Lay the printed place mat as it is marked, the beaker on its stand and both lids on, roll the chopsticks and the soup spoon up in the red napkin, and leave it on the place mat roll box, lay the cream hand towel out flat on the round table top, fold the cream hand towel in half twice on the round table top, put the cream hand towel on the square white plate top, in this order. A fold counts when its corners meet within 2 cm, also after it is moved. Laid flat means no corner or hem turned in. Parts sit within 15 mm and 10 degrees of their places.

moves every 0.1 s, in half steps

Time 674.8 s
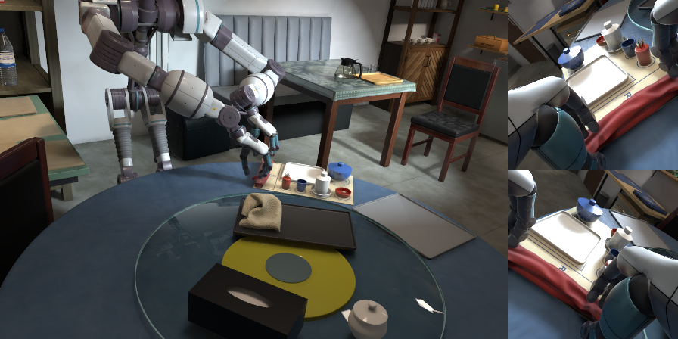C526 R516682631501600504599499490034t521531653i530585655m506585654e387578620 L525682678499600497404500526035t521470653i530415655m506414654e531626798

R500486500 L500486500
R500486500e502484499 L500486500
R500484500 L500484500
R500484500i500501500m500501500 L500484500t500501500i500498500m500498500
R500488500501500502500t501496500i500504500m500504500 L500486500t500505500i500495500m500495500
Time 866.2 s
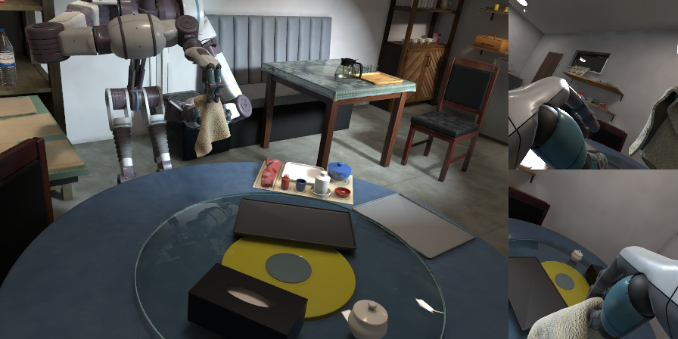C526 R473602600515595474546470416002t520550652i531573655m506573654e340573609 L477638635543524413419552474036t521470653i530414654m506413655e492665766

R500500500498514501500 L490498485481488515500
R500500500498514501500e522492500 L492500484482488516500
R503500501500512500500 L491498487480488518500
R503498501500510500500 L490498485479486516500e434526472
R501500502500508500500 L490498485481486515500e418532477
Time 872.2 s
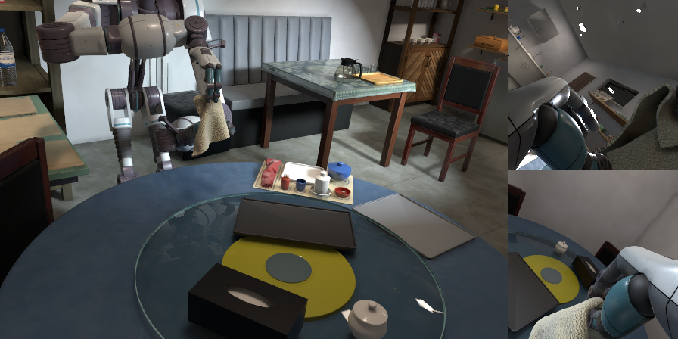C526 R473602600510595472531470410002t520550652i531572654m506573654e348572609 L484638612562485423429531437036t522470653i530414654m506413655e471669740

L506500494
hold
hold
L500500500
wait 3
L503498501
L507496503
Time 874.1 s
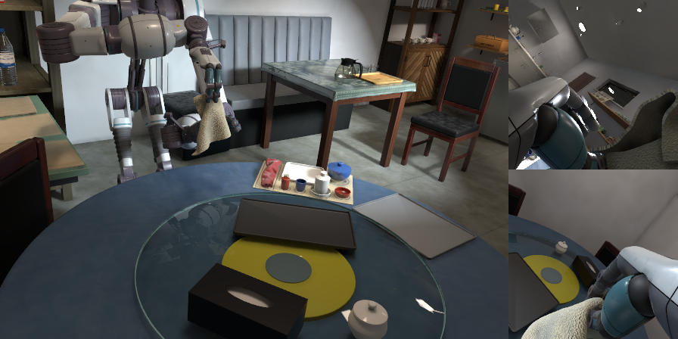C526 R473602600510595472531470410002t520550652i531572654m506573654e348572609 L488635614562485423429531437036t522470653i530414654m506413655e474668741

L505490504
L504490502
L504490502
hold
L501496502
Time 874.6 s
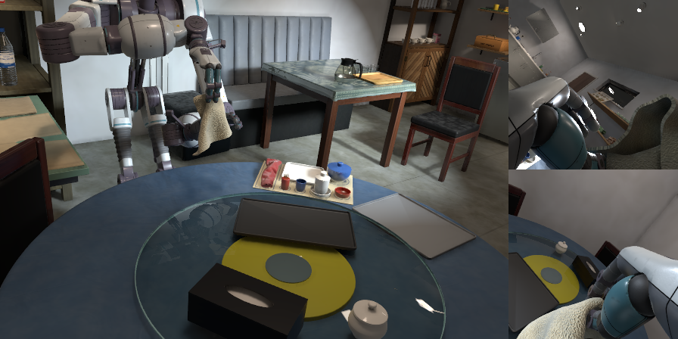C526 R473602600510595472531470410002t520550652i531572654m506573654e348572609 L490632614562485423429531437036t521470653i530414654m506413655e475668742

L500498500
hold
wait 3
L499502498t500499500m500501500
Lt500496499i500502499m500502499
L496502498t500499500i500501500m500502500
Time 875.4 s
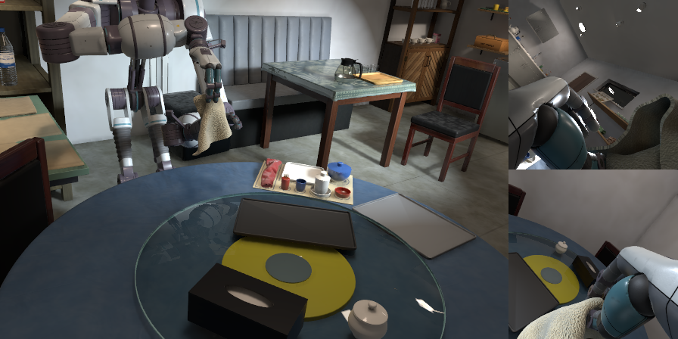C526 R473602600510595472531470410002t520550652i531572654m506573654e348572609 L489632614562485423429531437034t522469653i530414654m506414655e474668741

L496502498t500496500i500503500m500505500
L495502496
L498502497t500497500i500504500m500505500
L496502498t500497500i500503500e504496495
L496502498t500497500i500503500m500504500
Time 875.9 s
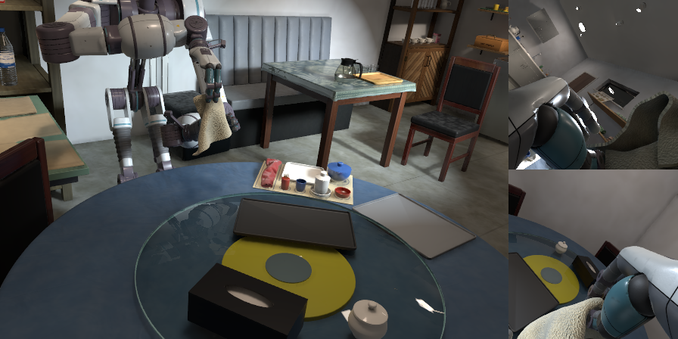C526 R473602600510595472531470410002t520550652i531572654m506573654e348572609 L488633613562485423429531437024t522464653i530419654m506421655e474668741

L498500497t500497500i500504500
L495502496t500497500m500504500
Lt500497500i500504500
L496502498t500497500i500504500m500504500
L498502497t500497500i500504500
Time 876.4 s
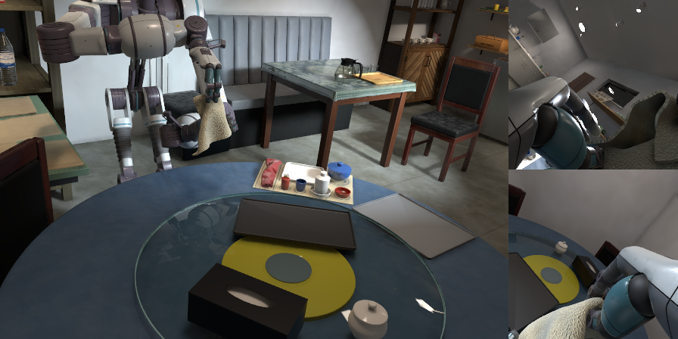C526 R473602600510595472531470410002t520550652i531572654m506573654e348572609 L488633613562485423429531437014t522460653i530424654m506426655e474667740

L495502496t499497500i500504500m500504500
Lt499496500i500504500
L496502498i500504500m500504500
L498502497t500496500i500504500m500505500
L495502496t500496500i500504500m500505500
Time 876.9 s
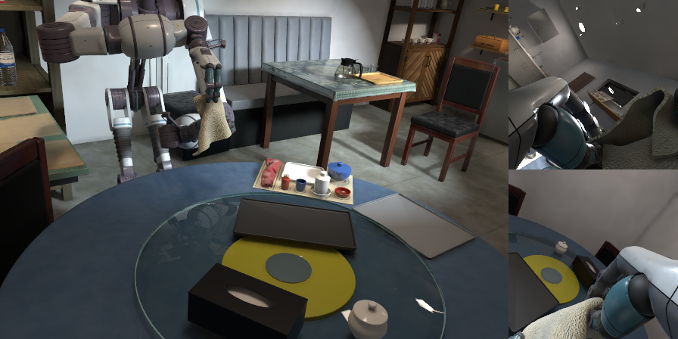C526 R473602600510595472531470410002t520550652i531572654m506573654e348572609 L487634612562485423429531437003t521455653i530431654m506432655e473667739

Lt500496500i500505500m500506499
Lt500496500i500505500m500506500
Lt500495500i500506500
Lt500497499i500506499m500501499
Lt501487496i499509497m500504497
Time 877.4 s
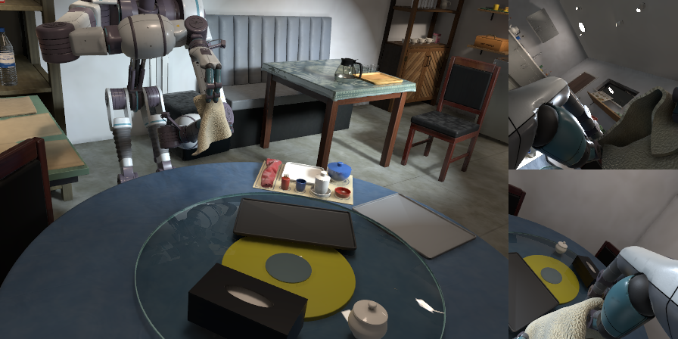C526 R473602600510595472531470410002t520550652i531572654m506573654e348572609 L486634612562485423429531437000t521455654i530435656m506437655e472667739

Lt502478493i499514495m500508497
Lt503473490i499517493m501509496
hold
hold
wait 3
R499500498 L503498501502500499500
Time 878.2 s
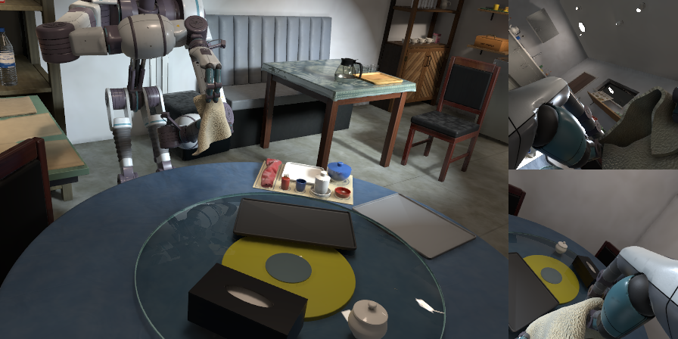C526 R473602600510595472531470410002t520550652i531572654m506573654e348572609 L486634612562485423429531437000t522453654i532435656m506439655e472667739

R499502498 L504496502505502497500
R499502496500496500500t504517494 L505490504509502496500
R498502494500494500500i498486495 L505488504514502493500
R496502491500492500500 L509482506518502491500
R495506489500492500500 L510482508520504490500
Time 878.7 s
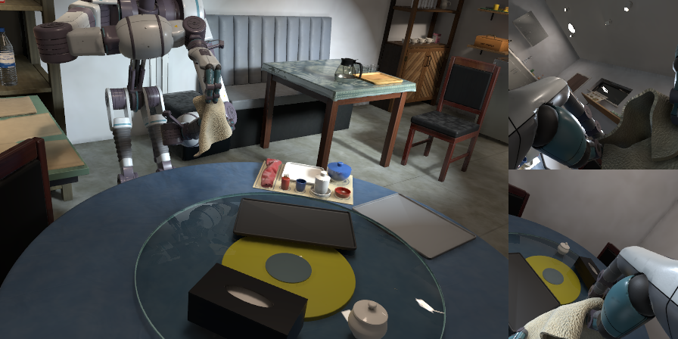C526 R472603599511595472534470411002t519549652i530572655m506573654e346573609 L488632612560490421430540441000t522453654i532435656m506439655e477667741

R497506488500490500500 L512478507522504490500
R498506487500488500500 L512478507524504489500
R497506485500488500500 L510476505523504487500e544486519
R495506484500488500500 L510480508521506489500e544484519
R496506486500488500500m500493497 L512478507521506489500
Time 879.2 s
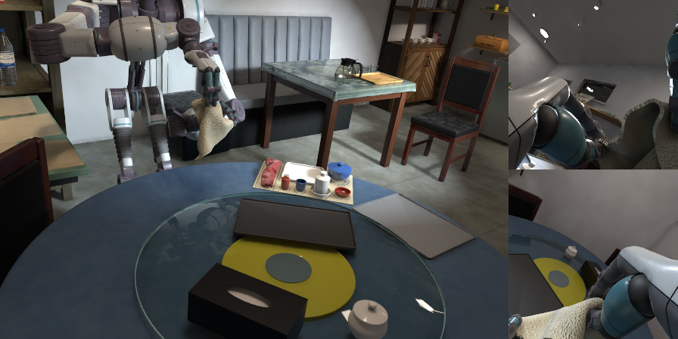C526 R472605595513596473543470415002t520549652i530572655m506573654e340574609 L490627614557500418432557453000t522453654i532435656m506439655e486664747

R496506486501488497500 L509478506522504490500
R496508486502490499500 L509478506524504489500
R497506488500492500500 L509478506521504489500
R498502489500492500500e486494500 L510480505520504490500
R498502494500492500500 L509486506516504492500
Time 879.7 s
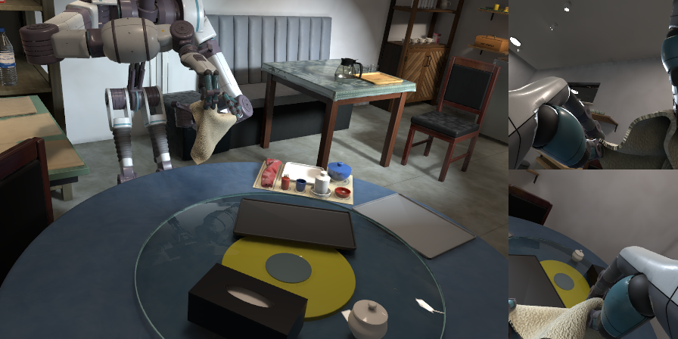C526 R471606592515596475550471419002t520549652i529573655m505573654e335574609 L492622615555511417437571468000t523453654i532435656m506439654e495660751

R498502494 L505490504511502495500
R498502497 L504494502507502496500
hold
R500500500
hold
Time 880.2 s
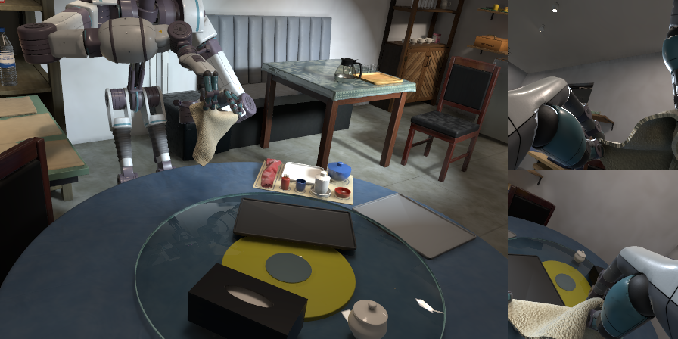C526 R471606591516596475552471420002t520549652i529573655m505572654e334574609 L493620616554515417439574473000t523453654i532435656m506439654e498659753

hold
hold
hold
hold
R500500500500498500500
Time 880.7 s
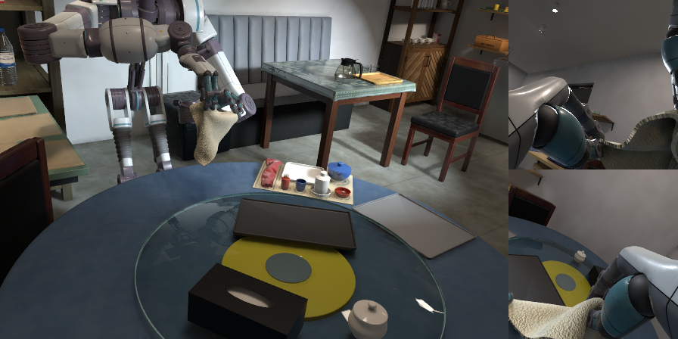C526 R471606591516596475552471420002t520549652i529573655m505572654e334574609 L493620616554515417439574473000t523453654i532435656m506439654e498659753

hold
hold
hold
hold
L500498500
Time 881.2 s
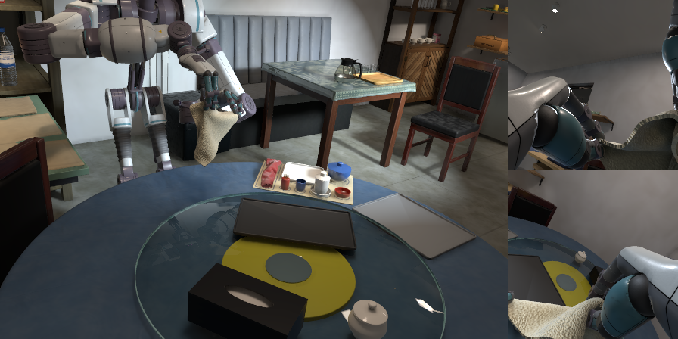C526 R471606591516596475552471420002t520549652i529573655m505572654e334574609 L493620616554515417439574473000t523453654i532435656m506439654e498659753

hold
hold
hold
hold
hold
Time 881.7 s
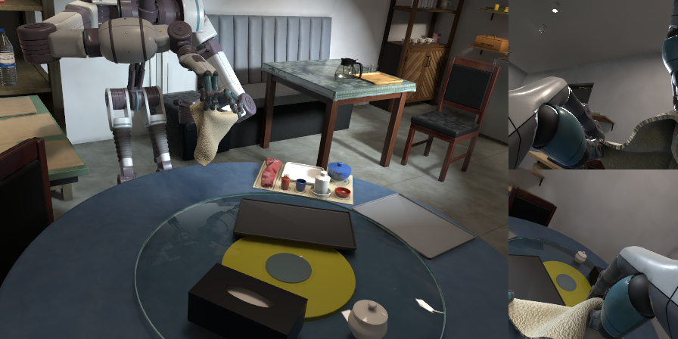C526 R471606591516596476552471420002t520549652i529573655m505572654e334574609 L493620616554515417439574473000t523453654i532435656m506439654e498659753

hold
hold
hold
hold
Rt503512496i500489496m501495498
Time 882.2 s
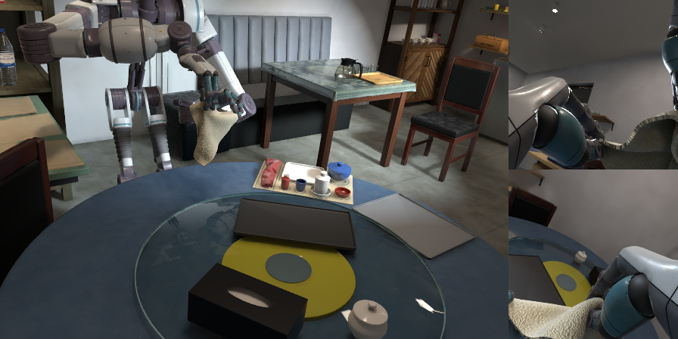C526 R471606591516596476552471420002t520549652i529573655m505572654e334574609 L493620616554515417439574473000t523453654i532435656m506439654e498659753

Rt502501499i500496498m500499499
Rt501492501i500502500m500503500
Rt501491501i500503500m500503500
Rt501492501i500503500m500503500
Rt501495501m500501500
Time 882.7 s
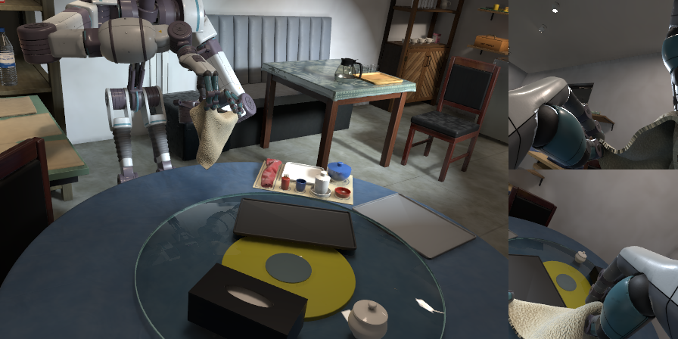C526 R471606591516596475552471420015t521540653i530576655m506576654e334574609 L493620616554515417439574473000t523453654i532435656m506439654e498659753

Rt501496500i500504500m500503500
Rt500495500i500506500m500506500
hold
Rt500498500
hold
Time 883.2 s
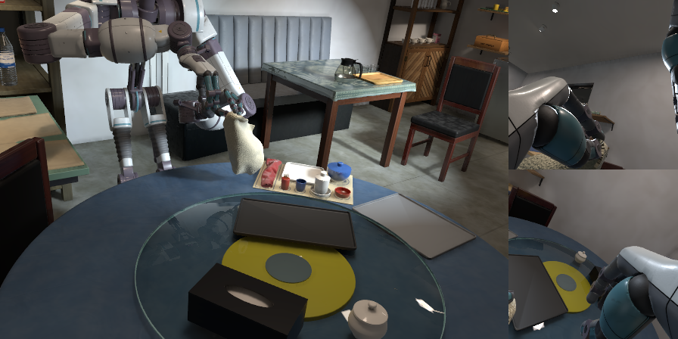C526 R471606591516596475552471420026t521534653i530582655m506582654e334574609 L493620616554515417439574473000t523453654i532435656m506439654e498659753

Rt500499500i500501500m500501500
Rt500495500i500504500m500504500
Ri500505500m500505500
hold
hold
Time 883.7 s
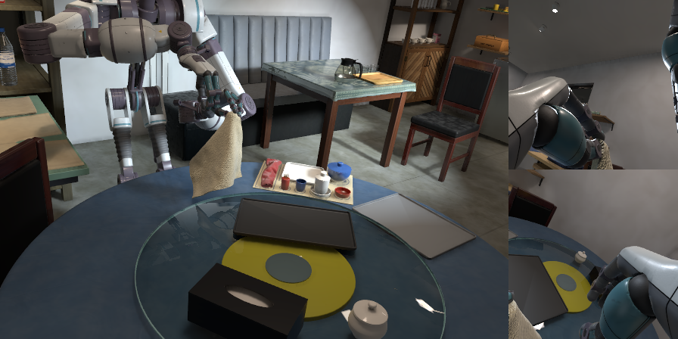C526 R471606591516596475552471420036t521530653i530587655m505587654e334574609 L493620616554515417439574473000t523453654i532435656m506439654e498659753

hold
hold
hold
hold
hold
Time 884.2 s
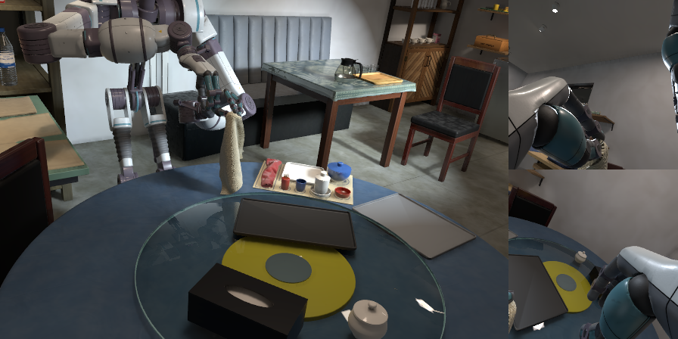C526 R471606591516596475552471420037t521529653i530587655m505587654e334574609 L493620616554515417439574473000t523453654i532435656m506439654e498659753

hold
hold
hold
R497498499
R493496497
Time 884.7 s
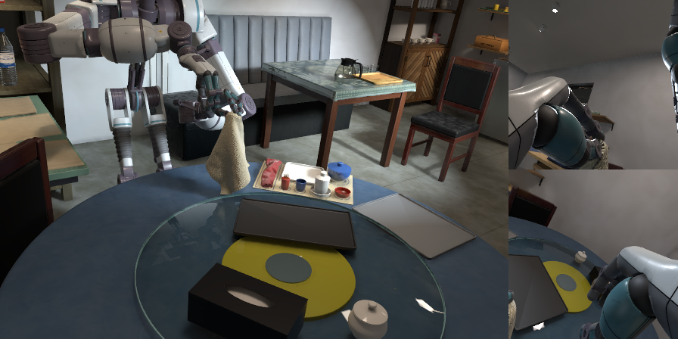C526 R471606591516596475552471420037t521529653i530587655m505587654e333574609 L493620616554515417439574473000t523453654i532435656m506439654e498659753

R487492494 L500498500
R481490493 L498496501
R473486491 L498492501
R468482487 L500492500e506494494
R465480487 L499488498503500501500
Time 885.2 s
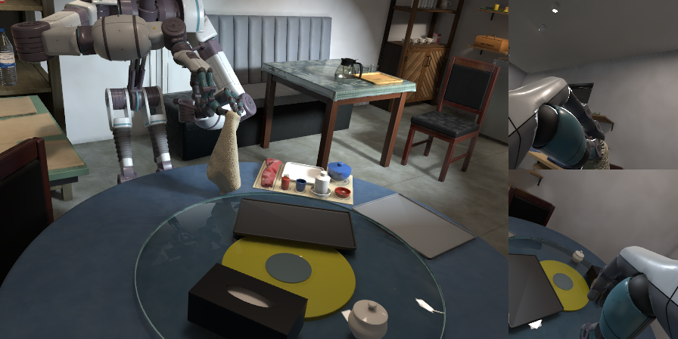C526 R465603589516596475552471420037t521529653i530587655m505587654e328573609 L493619616554515417439574473000t523453654i532435656m506439654e498659753

R464480485e462484504 L499486498504500499500
R465482490499502498500 L499482498507502496500
R465484490499502496500i500499500m500499500 L501480497508504495500
R466494496500502493500 L499478496512506492500
R467502500500504488500 L499474496514508493500
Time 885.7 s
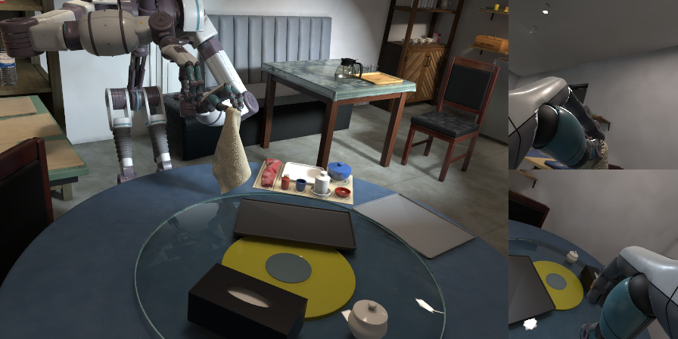C526 R457599587519595475551469420036t521529653i530586655m506586654e318571611 L493615615552518417441578480000t523453654i532435656m506439654e501656752

R471510510501506483500 L497472495514508493500
R471518514500508478500 L497470495514508493500
R473522517500508474500 L498468494515508490500e532472498
R474528519499510472500 L499468496515510490500e536470500
R475530521498510471500e453540519 L498470494515510490500e532472498
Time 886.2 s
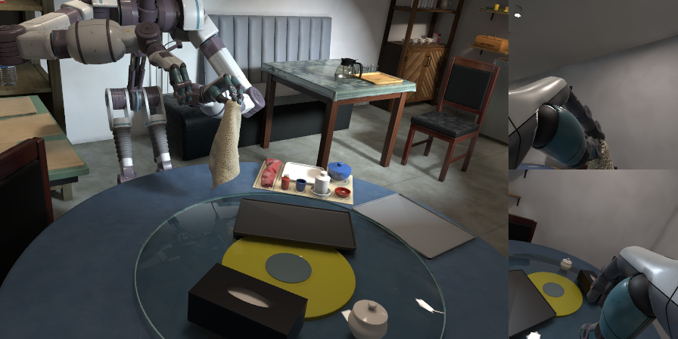C526 R450603590535590473538460417036t521529653i530586655m506586654e306580614 L492607614548526416446584495000t523453654i532435656m506440654e508650752

R476532523499510469500 L497472495516508492500e529474498
R475528521499510469500 L497470495516508492500
R474530522500510471500 L497468495516508492500
R474530522499510472500 L498470494515508490500
R476530523499510472500 L498468494515508490500
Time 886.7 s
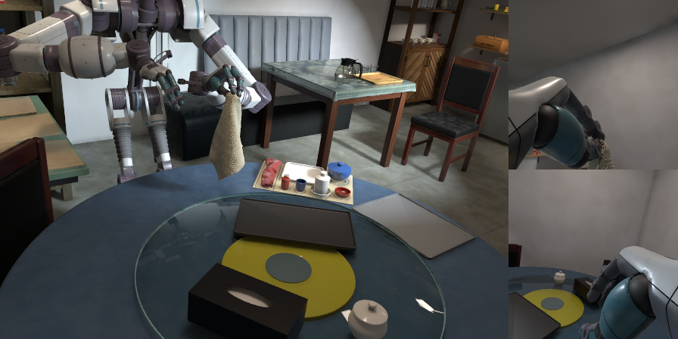C526 R444610595554578468519452415036t521529653i530586655m506586654e295591620 L491600612545534417453587510000t523453654i532435656m506440654e515643751

R476532523499510472500 L497472495516508492500
R476532523499510469500 L498470494516508492500e529462493
R477532520499510469500 L497470492516510492500e531460492
R477530520498510471500 L497468492515510490500e531460492
R478532521499510472500 L497472495516508492500e526462492
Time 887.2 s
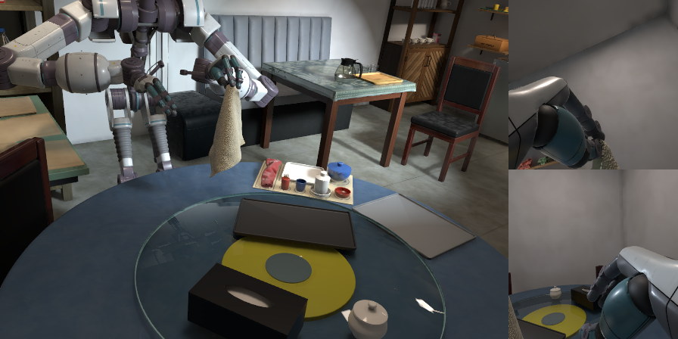C526 R439617601569561462499448414036t521529653i530586655m506586654e288604627 L490593611542542419461588526000t523453654i532435656m506440654e522635749

R476532523499510472500 L497470495516508492500
R476532523499510469500 L497468495516508492500
R476534523499510469500e487544528 L496474493516508492500
R480530520499510472500 L497472492514508493500
R482528519500508474500 L498472494513508491500
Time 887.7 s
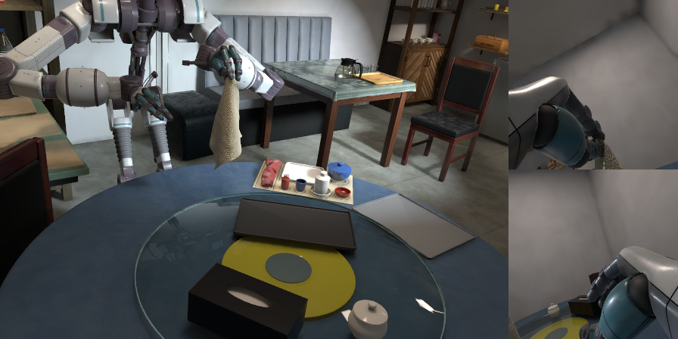C526 R433624606579542455478450416036t521529653i530586655m506586654e284614634 L489586609540550423469586540000t523453654i532435656m506440654e527625746

R485526517499508477500 L499478496512508492500
R485520514500506481500 L498482497508506495500
R489516509498506487500 L499488498506504498500
R493510504499504491500 L499492498504502499500
hold
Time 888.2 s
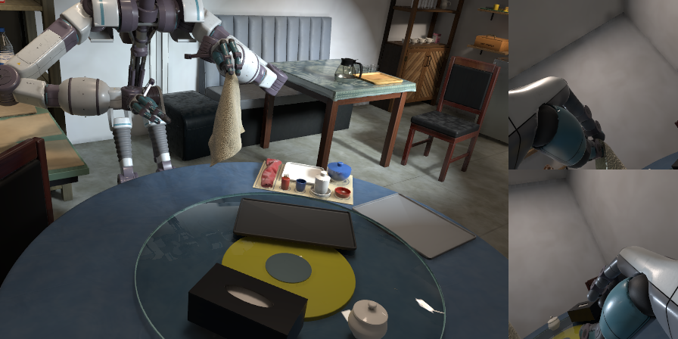C526 R430628609582530451467454418036t521529653i530586655m506586654e284622639 L489582609539554425475584547000t523453654i532435656m506440654e530619745

hold
R501500502
hold
hold
hold
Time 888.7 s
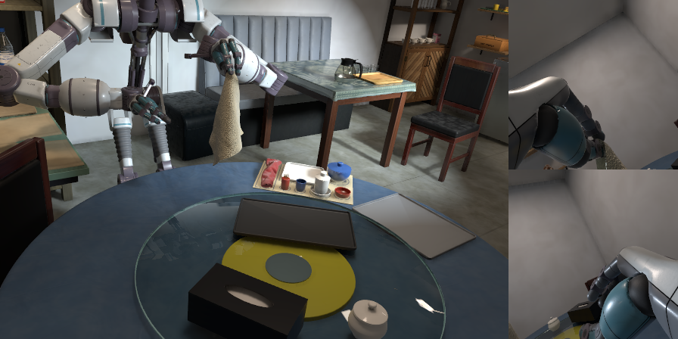C526 R430628609582529450466454418036t521529653i530586655m506586654e284622639 L489582609539554425475584548000t523453654i532435656m506440654e530619745

hold
hold
hold
hold
hold
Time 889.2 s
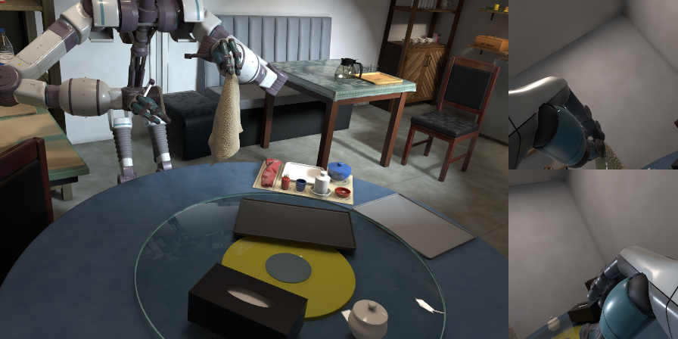C526 R430628609582529450467454418036t521529653i530586655m506586654e284622639 L489582609539554425475584548000t523453654i532435656m506440654e530619745

hold
hold
hold
hold
hold
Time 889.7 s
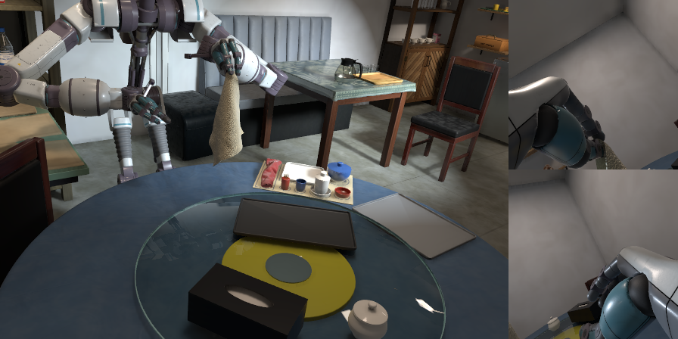C526 R430628609582529450467454418036t521529653i530586655m506586654e284622639 L489582609539554425475584548000t523453654i532435656m506440654e530619745

hold
hold
hold
hold
hold
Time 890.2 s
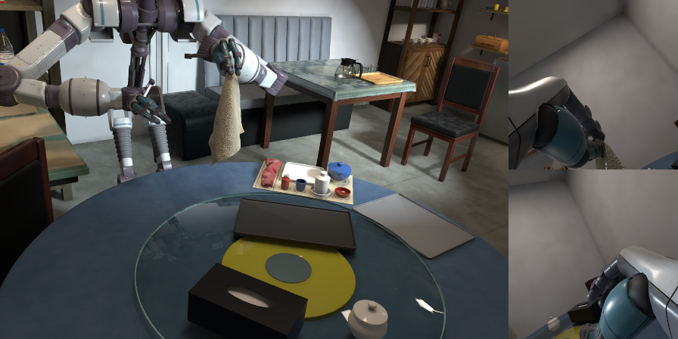C526 R430628609582529450467454418036t521529653i530586655m506586654e284622639 L489582609539554425475584548000t523453654i532435656m506440654e530619745

hold
hold
hold
hold
hold
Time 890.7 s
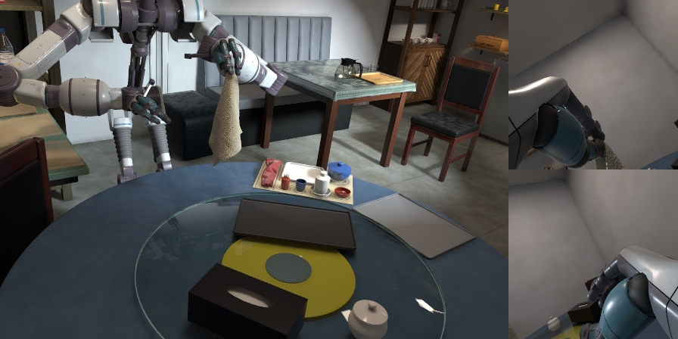C526 R430628609582529450467454418036t521529653i530586655m506586654e284622639 L489582609539554425475584548000t523453654i532435656m506440654e530619745

hold
hold
hold
hold
hold
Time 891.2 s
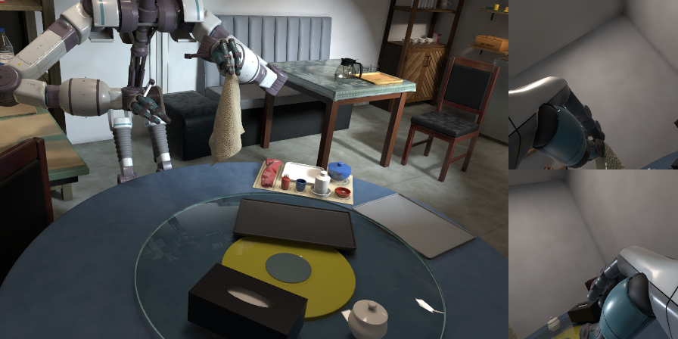C526 R430628609582529450467454418036t521529653i530586655m506586654e284622639 L489582609539554425475584548000t523453654i532435656m506440654e530619745

hold
hold
hold
hold
hold
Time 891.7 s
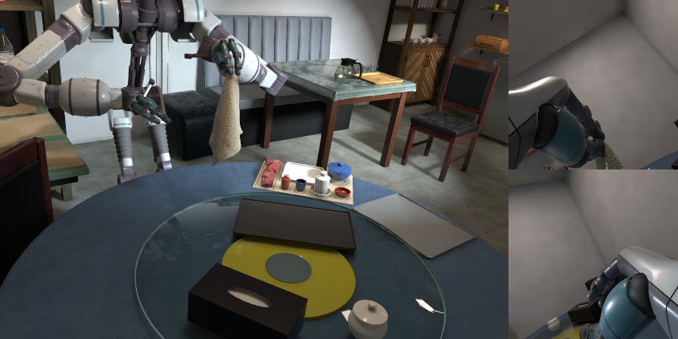C526 R430628609582529450467454418036t521529653i530586655m506586654e284622639 L489582609539554425475584548000t523453654i532435656m506440654e530619745

hold
hold
hold
hold
hold
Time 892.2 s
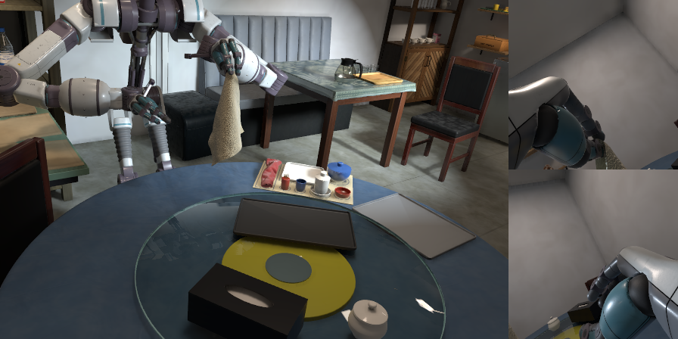C526 R430628609582529450467454418036t521529653i530586655m506586654e284622639 L489582609539554425475584548000t523453654i532435656m506440654e530619745

hold
hold
hold
hold
hold
R504502502
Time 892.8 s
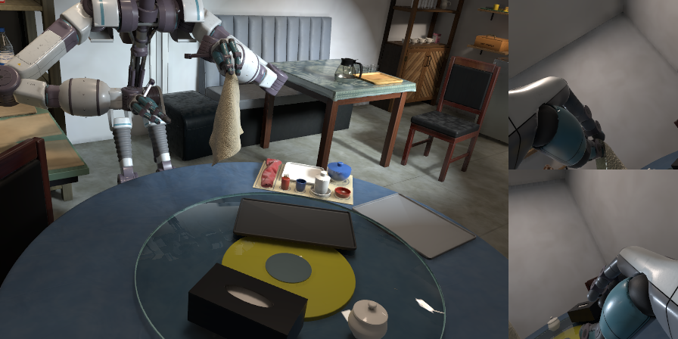C526 R430628609582529450467454418036t521529653i530586655m506586654e284622639 L489582609539554425475584548000t523453654i532435656m506440654e530619745

R508504505502498499500
R514508510501496497500
R519510514502496496500e515510497
R524512518502496496500e521516496
R526512519502496496500e522518497 Le504492499
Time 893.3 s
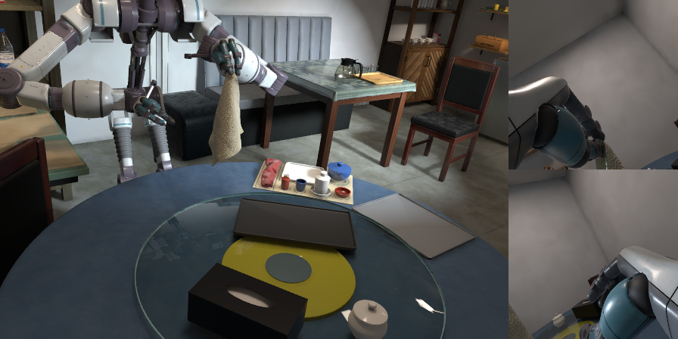C526 R434630612584528453468456416036t521529653i530586655m506586654e287624639 L489582609539554425475584548000t523453654i532435656m506440654e530619745

R528514520502496496500e523520502
R526512521504494495500e521518503
R526514521504494495500e519520504 L500500500502500499500
R526516521504494495500e521520503 L500500500
R526512519501496494500e523518502
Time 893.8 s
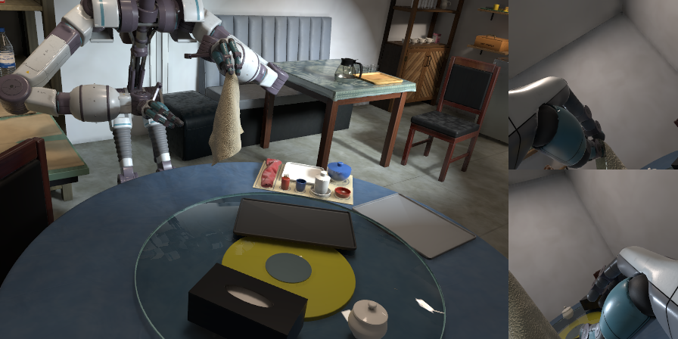C526 R441633617587526457470460414036t521529653i530586655m506586654e292630640 L489582608539554425475584548000t523453654i532435656m506440654e531618744

R526514519502496496500
R528512520502494496500
R528512520502494496500
R525514520504494495500
R525514520504496495500e521516503
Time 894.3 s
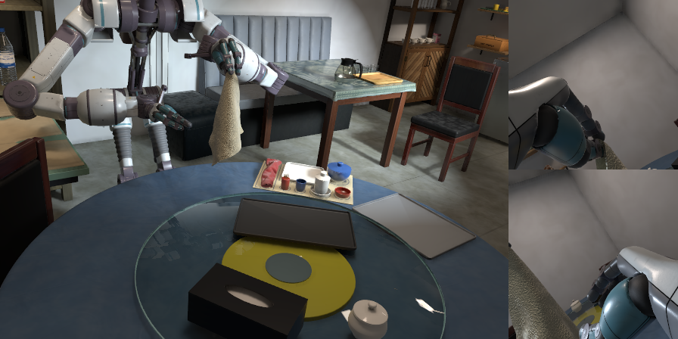C526 R448637623589523462472463412036t521529653i530586655m506586654e298635641 L489582609539554426475584548000t523453654i532435656m506440654e531618744

R525514520502496496500e523514502
R528514520501496494500e524516504
R526514519502494496500
R524510518502494496500
R516508513502496496500
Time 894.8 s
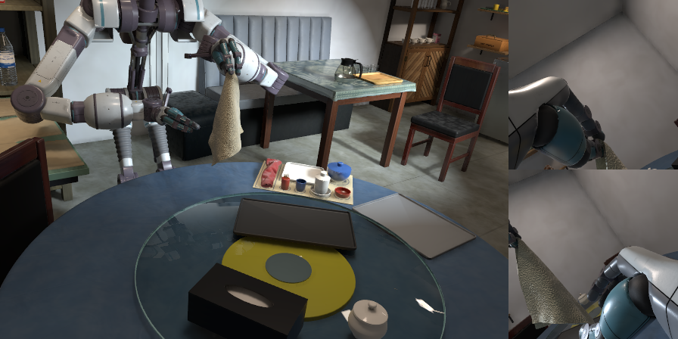C526 R454640627592521466474465410036t521529653i530586655m506586654e303639642 L489582608539554426475584548000t523453654i532435656m506440654e531618744

R510506508
R505502504
hold
R500500500
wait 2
Le506490501
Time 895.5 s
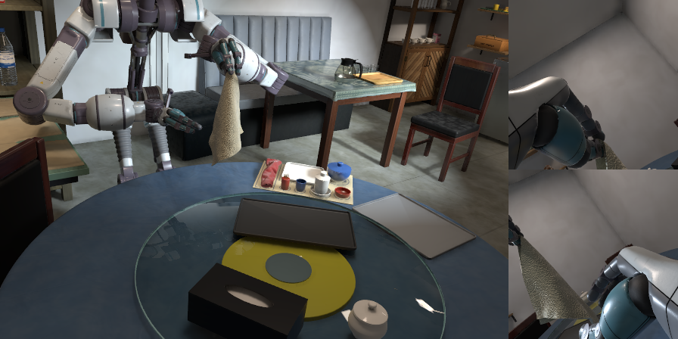C526 R456641629592520467475466409036t521529653i530586655m506586654e304640643 L489582609539554425475584548000t523453654i532435656m506440654e531618745

Le518466502
Le530444502
L498500501e532436501
L497500499e529436500
Le526434500
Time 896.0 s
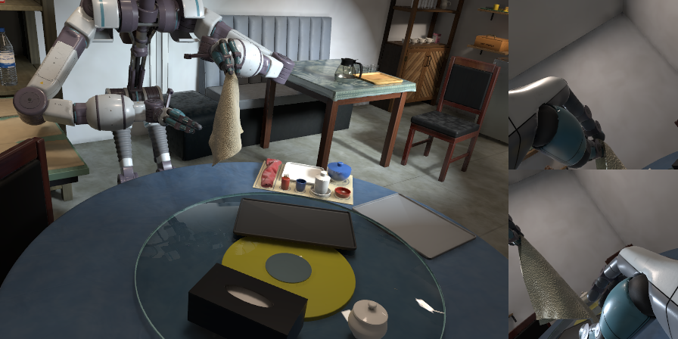C526 R456641629592520467475466409036t521529653i530586655m506586654e304640643 L489582609539554425475584548000t523453654i532435656m506440654e536606745

Le523434499
Le522436500
Le519436500
Le516434499
L498500501500502500500e513434498
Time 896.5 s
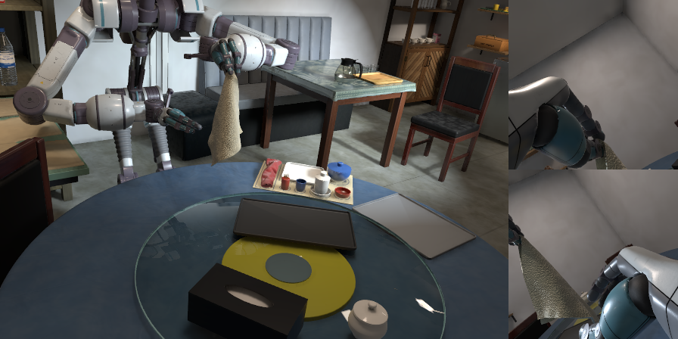C526 R456640629592520467475466409036t521529653i530586655m506586654e304640643 L489582609539554425475584548000t523453654i532435656m506440654e541590744

L497500499e512436497
Le508438495
Le508434495
Le506436494
Le503438493
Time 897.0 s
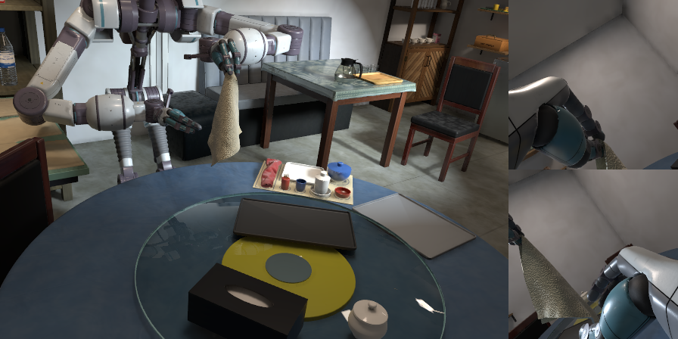C526 R456641629592520467475466409036t521529653i530586655m506586654e304640643 L489583608539554425475584547000t523453654i532435656m506440654e544574743

Le500436493
Le496434491
Le497440492
hold
hold
